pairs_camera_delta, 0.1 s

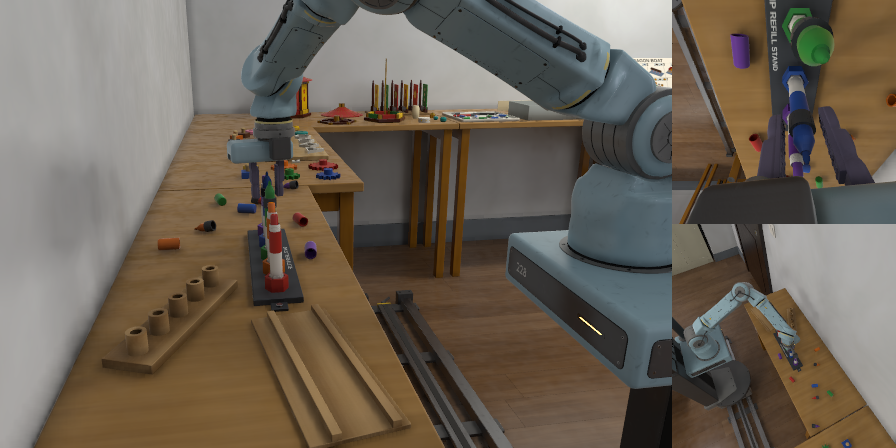R -105 -61 1004, 0 95 30, -92 12 -36, 30. Base. Camera 361, 0 -95 -30

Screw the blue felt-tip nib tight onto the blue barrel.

position x=-4 y=-2 z=+5 rotation rx=+0.0 ry=-24.3 rz=-7.8 | base forward=+0 left=+0 turn_left=+0.0
